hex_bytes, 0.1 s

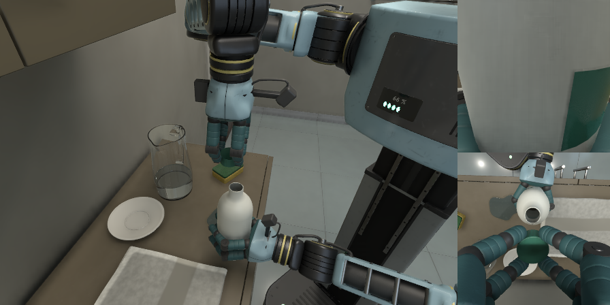R 5 258 345, -1 100 0, -20 0 -98, 11, tips 19 -14 130, 19 13 130, -19 12 130, -19 -13 130. L -21 475 357, -93 0 36, 36 0 93, 18, tips 19 17 127, 19 -17 128, -19 -18 128, -19 16 127. Camera 582, 1 60 80, 100 -1 0

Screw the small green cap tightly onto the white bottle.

800800800800800800FFF800800800800800800800800800800800800800800800800800800F8C800800800800800800800800800800800800
